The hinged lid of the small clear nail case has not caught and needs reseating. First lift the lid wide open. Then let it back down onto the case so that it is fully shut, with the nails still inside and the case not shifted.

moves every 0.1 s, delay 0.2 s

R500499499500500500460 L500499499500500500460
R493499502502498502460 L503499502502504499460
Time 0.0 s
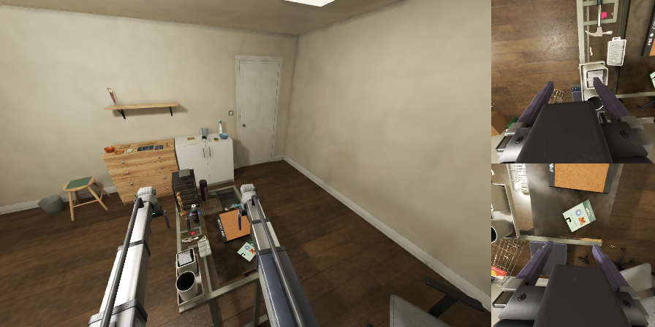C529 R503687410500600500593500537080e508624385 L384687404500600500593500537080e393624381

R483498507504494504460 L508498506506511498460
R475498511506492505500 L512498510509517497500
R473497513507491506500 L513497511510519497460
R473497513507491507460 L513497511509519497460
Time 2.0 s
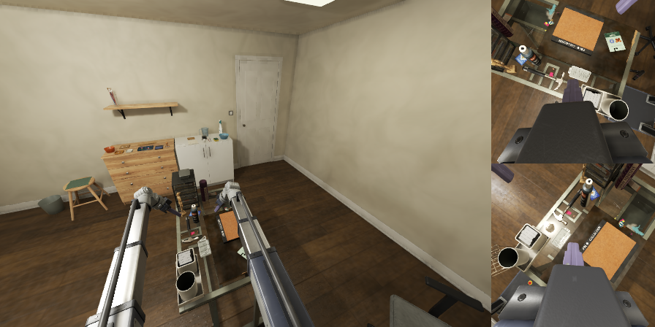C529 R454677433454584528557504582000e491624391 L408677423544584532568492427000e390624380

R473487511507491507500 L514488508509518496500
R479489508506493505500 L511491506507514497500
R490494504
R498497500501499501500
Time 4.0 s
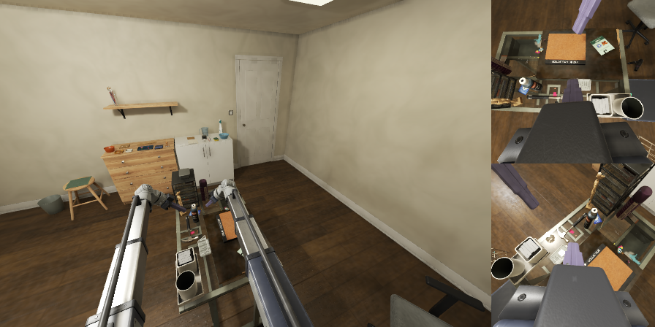C529 R443673437443577529546500589000e487625395 L414673426556577530547500412000e389625384

R500526499e498524502 L500526499e501524501
R500530500e497524502 L500530499e503524502
R500529500e498524502 L500529499e502524502
R500527499e499524501 L501528499e501524501
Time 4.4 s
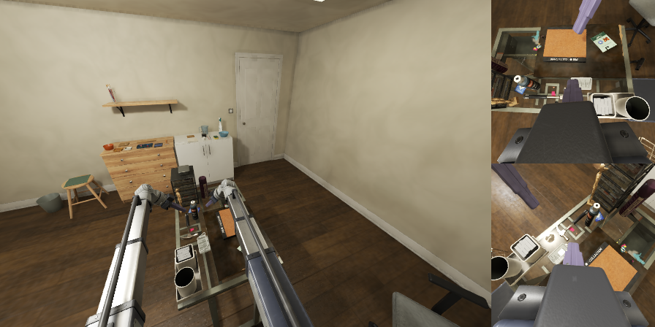C529 R443673437444578529546500589000e486626395 L414673426555578529547500412000e389626385

R501526499e501524500 L501526499e500524501
R501527499e500524500 L501527499e500524501
R500527499e500524501 L500527500e500524501
R500526499e499524500 L500526500e500524501
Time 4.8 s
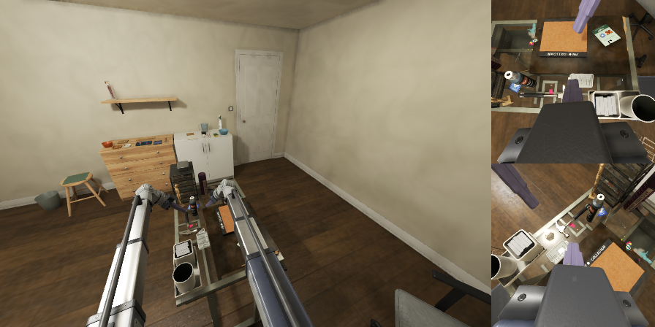C529 R443674437445578529546500589000e486626395 L414674426555579529547500412000e389626385

R500526499e500524500 L500526499e500524501
R500526499e500524501 L500526499e500524500
R500526499e500524501 L500526499e500524501
R500527499e500524501 L500527499e500524501
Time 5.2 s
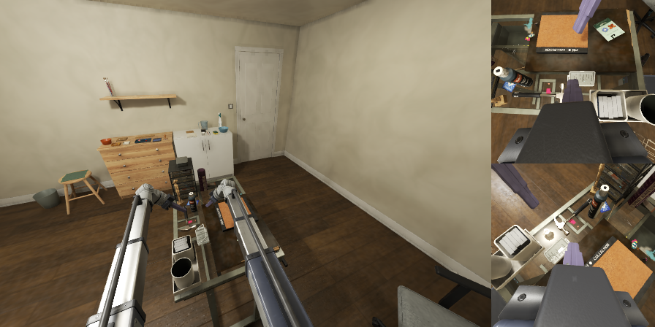C529 R443674437445578529546500589000e486626395 L414674426555579529547500412000e389626385

R501527500e500524501 L500527499e500524501
R501527500e500524501 L500527499e500524501
R500526499e500524500 L501526499e500524501
R500526499e500524500 L501526499e500524501
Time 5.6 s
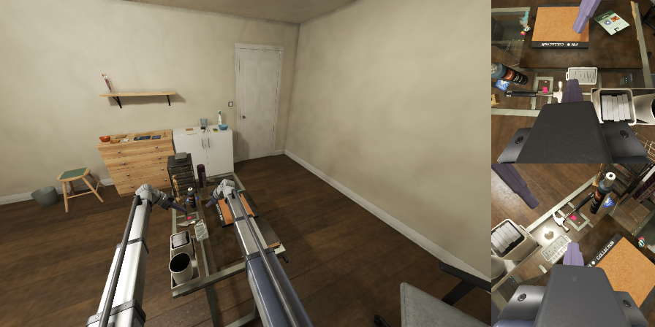C529 R443674437445578528546500589000e486626395 L414674426555579529547500412000e389626385

R500527499e499524500 L500527500e501524501
R500527500e500524501 L500527500e500524501
R500526499e500524500 L500527500e500524501
R500526499e500524500 L501526499e500524500
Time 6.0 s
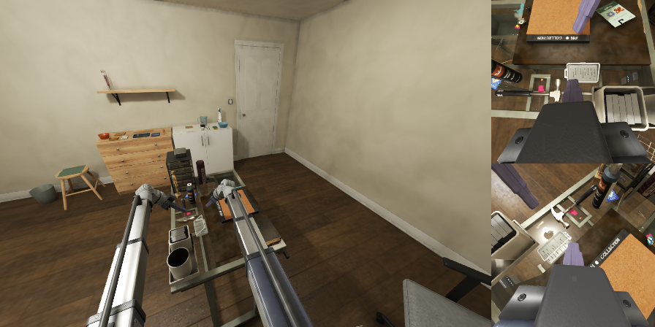C529 R443674437445578529546500589000e486626395 L414674426555579529547500412000e389626385

R501527499e500524500 L500526499e500524500
R501527500e500524501 L500526499e500524500
R500526499e500524500 L500527499e500524501
R500526499e500524500 L500526499e500524500
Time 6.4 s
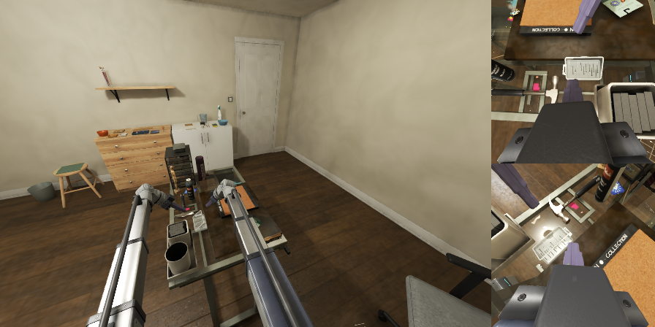C529 R443674437445578528546500589000e486626395 L414674426555579529547500412000e389626385

R500524499e501524500 L500524499e499524500
R500520500e503524499 L500520499e497524499
R501515500e503519499 L500515499e498519499
R501510499e502512499 L500510499e499512500
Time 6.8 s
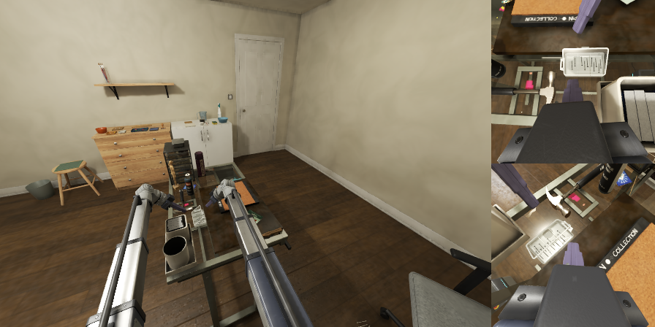C529 R443673437444578529546500589000e487626395 L414673426555578529547500412000e389626384

R500504499e500506500 L500504500e500506501
hold
hold
hold
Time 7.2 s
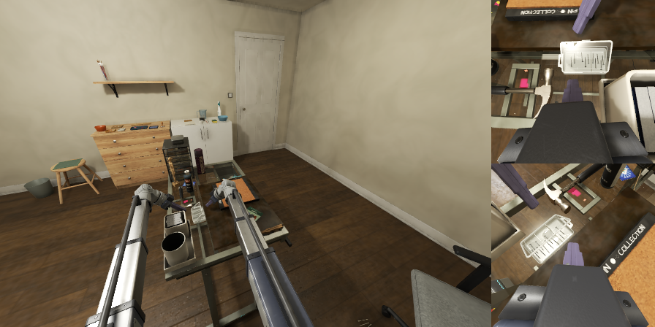C529 R443673437443577529546500589000e487624395 L414673426556577530547500412000e388624384

R494501498499501499500 L506506501497501505500
R487504497498501497500 L510514503495502510500
R483505496498501496500 L513518504493501514500
R484504496499500497500 L510517502493500514500
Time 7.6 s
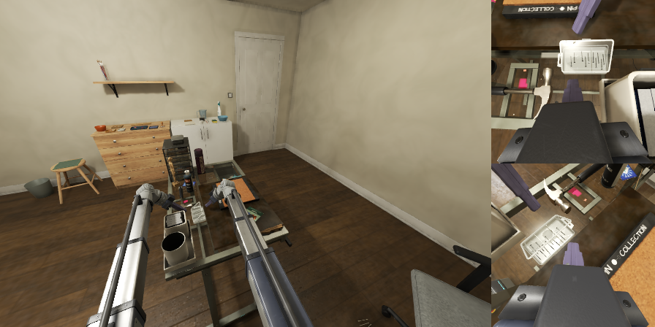C529 R441674437445578529547500589000e484624395 L416676427551582526546500411000e393624387

R487500496500500499500 L508512501494500511500
R489496496501500502500 L505507501496500507500
R490491495503500505500
R489487495504500507500
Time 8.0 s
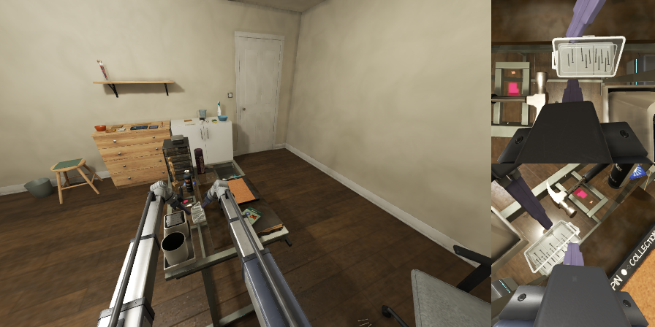C529 R435674435446579528547500588000e478624394 L419681428538590519545500411000e402624392

R488484495504500509500
R487484494504500509500
R485486494504500507500
R483488493504500506500
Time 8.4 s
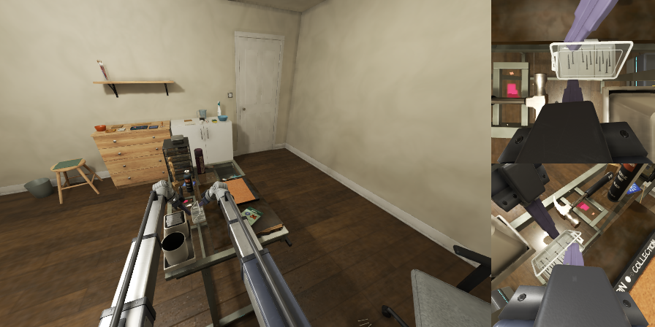C529 R431669433438572532547500588000e479624390 L419681428538591519546500411000e403624392

R482489493503500505500
R483491492502500504500
R483494493
R484497494
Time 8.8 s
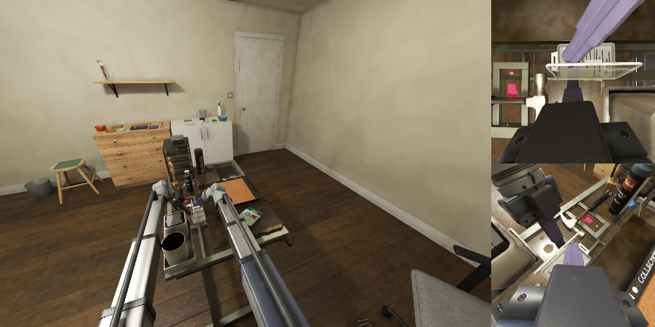C529 R424666431434566535547500588000e476624386 L419681428538591519546500411000e403624392

R487498495
R491499496
hold
R498499499
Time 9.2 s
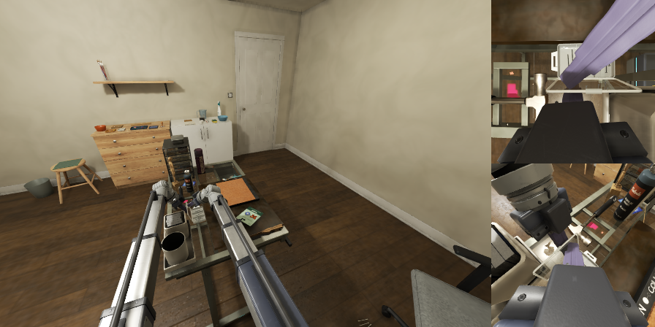C529 R419666429433565535547500588000e472624384 L419681428538591519546500411000e403624392

hold
R500498499
hold
hold
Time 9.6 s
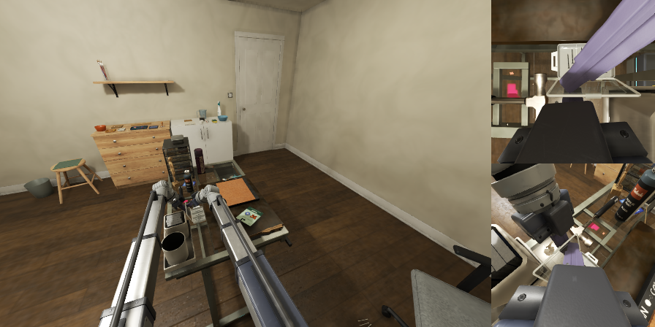C529 R418666429433566535547500588000e471624384 L419681428538591519546500411000e403624392

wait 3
R507507500498500496500 L496492497503500495500
R512514500495499491500 L492485495507499489500
R512520501493499488500 L489477493509499484500
R508520501493499487500 L490473494510500482500
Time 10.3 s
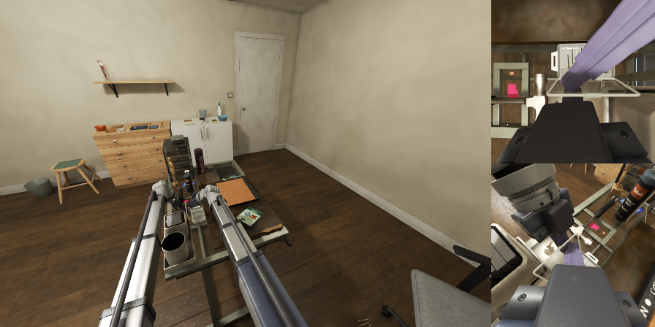C529 R419667429435568534547500588000e471624386 L418680427542588521546500411000e398624389

R504518501494500487500 L492471495509500482500
R502514499495500490500 L496471497509500483500
R502508499497500494500 L504476500507500487500
L512483504505500491500
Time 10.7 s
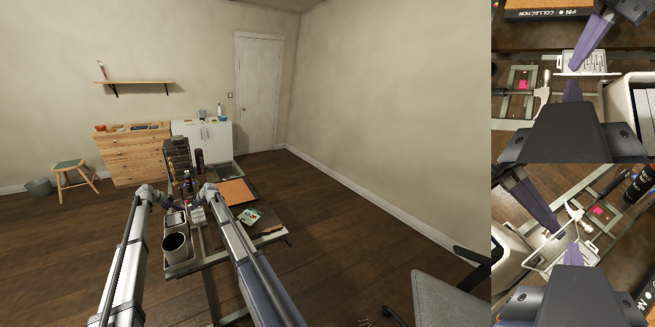C529 R422675430448581527546500589000e466624391 L415670426560573532546500411000e386624382

R503499500 L517491506
R506498501 L519496507
R519494505502500503500 L520500507500500501500
R533489508504500507500 L520504508499500503500
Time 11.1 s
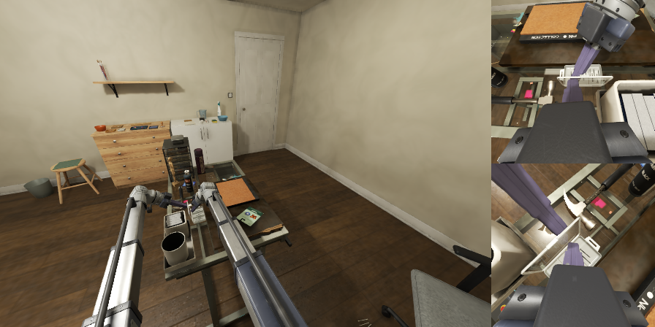C529 R423677430450583525546500589000e466624391 L419665427568564536546500411000e387624382

R543485510505500509500 L519507507498500505500
R545483510505500510500 L518509507497500506500
R541484509505500509500 L515511506496500507500
R535486507504500508500 L514513505495500508500
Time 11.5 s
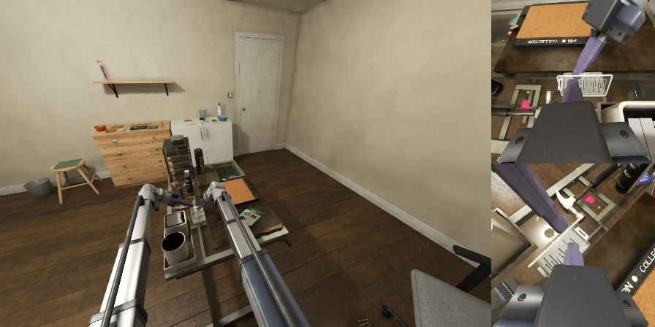C529 R436673433443577529546500589000e484624391 L426667430565568534546501411000e396624386

R527489505503500506500 L511513504495500509500
R520492503502500504500 L509513503495500509500
R511496501 L505512502496500509500
L503511501496500508500
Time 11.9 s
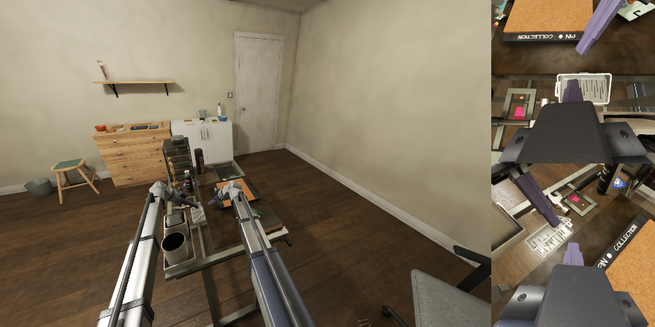C529 R449668436436569533546500589000e497624391 L431673432557577530546500411000e404624390

R500499500 L502509500496500507500
L501508500497500506500
L500505499498500504500
L500502499499500502500
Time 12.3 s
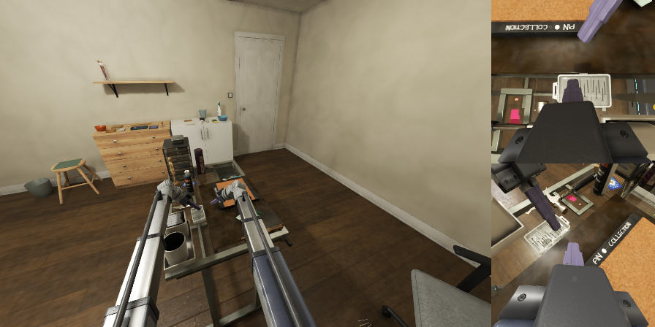C529 R451668436435569533546500589000e498624391 L433677433549584525546500411000e409624393

hold
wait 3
R499500501
hold
hold
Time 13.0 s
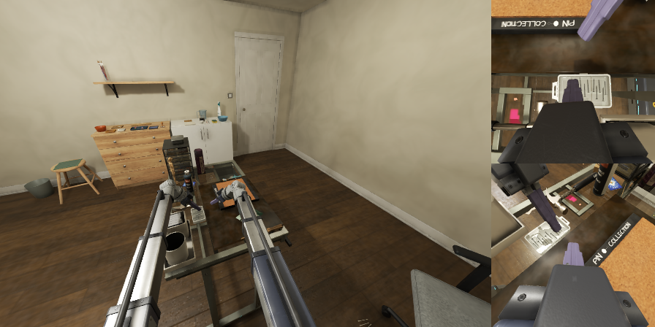C528 R450667436435569533546500589000e497624392 L433677433547585525546501411000e410624394

hold
R504500502500500500540 L499495500502500496540
R508499502500500501540 L497487499504500490540
R513496502501500501540 L489479498507500486540
R516494501502500502540 L480475495508500485540
R519494502502500502540 L469476492507500487540
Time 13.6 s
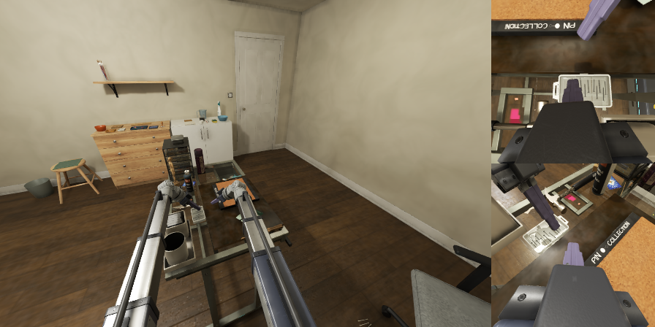C529 R453667437435568533546501589004e500624391 L432675433553580528546500411006e404624391

R520494503501500502540 L461480489505500489540
R519495503501500502540 L454485486504500492540
R518495503501500502540 L451489484503500495540
R516495502501500502536 L453493484502500497533
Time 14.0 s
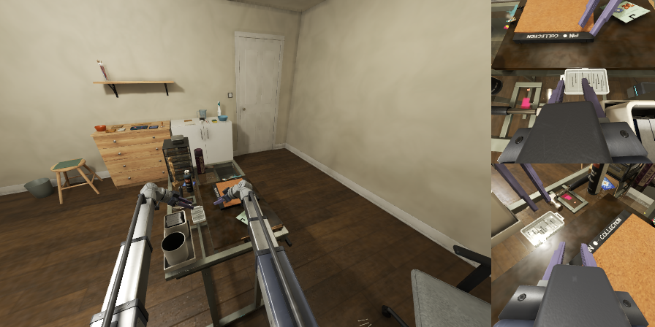C529 R460666438433566535546500589040e508624392 L419667430566567534546500411042e385624384

R515495501501500502500 L458495486501500498500
R512496501 L467497489
R509497501 L477497492
L488498495
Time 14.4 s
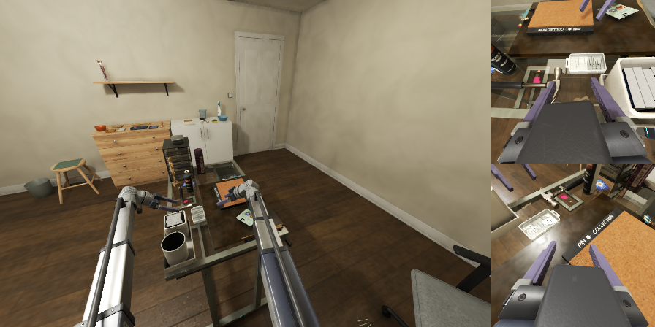C529 R466664439431564535546500589076e513624392 L401664424568564536546500411078e369624379

R502498500500500500500 L496498497500500500500
hold
hold
L500499500
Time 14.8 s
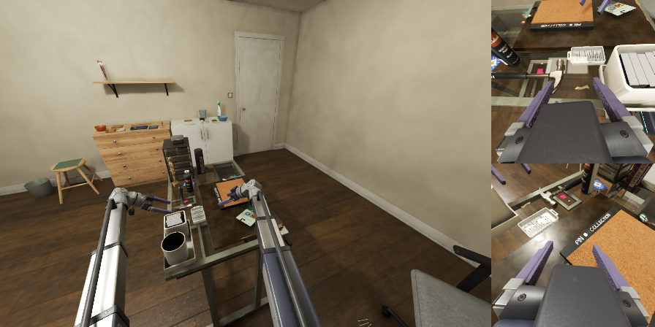C529 R468664439431563535546500589080e514624392 L397664423569563536546500411080e366624378

hold
hold
hold
hold
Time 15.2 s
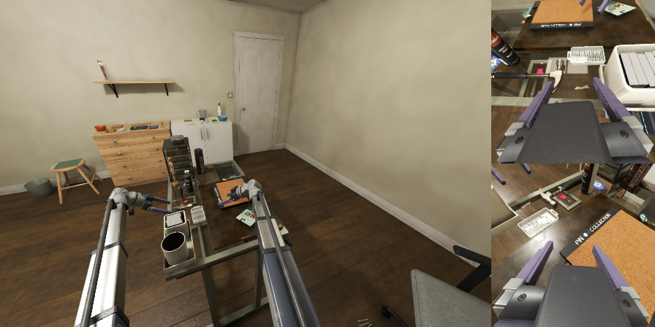C529 R468664439431563535546500589080e514624392 L397664423569563536546500411080e366624379

hold
hold
hold
hold
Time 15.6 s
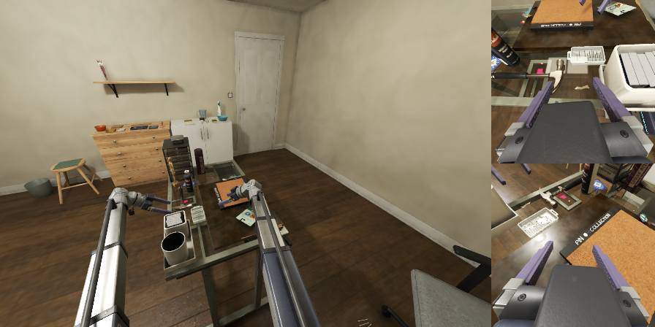C529 R468664439431563535546500589080e514624392 L397664423569563536546500411080e366624379

done
